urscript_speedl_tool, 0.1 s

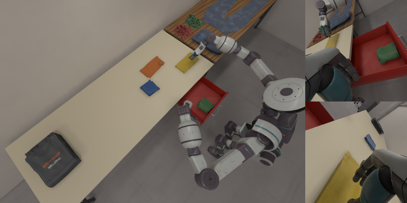R 466 1298 1154, -30 94 17, -66 -8 -74, 43, tips 21 27 153, 30 90 155, 6 90 154. L 313 1243 503, 0 100 -1, -42 -1 -91, 44, tips 21 -26 153, 30 -90 154, 6 -90 154. Base. Camera 2178, 2 90 43, 100 -2 0

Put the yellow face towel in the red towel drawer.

speedl(in_tool([-0.027, -0.110, -0.008, 0.09, 0.64, 0.01]), a=5) # right
rq_move(165) # right
set_thumb([0.000, 0.000, 0.000]) # right
set_index([0.000, 0.000, 0.000]) # right
set_middle([0.000, 0.000, 0.000]) # right
speedl(in_tool([0.000, 0.000, 0.000, 0.00, 0.00, 0.00]), a=5) # left
rq_move(160) # left
set_thumb([0.000, 0.000, 0.000]) # left
set_index([0.000, 0.000, 0.000]) # left
set_middle([0.000, 0.000, 0.000]) # left
set_base([0.000, 0.000, 0.00])
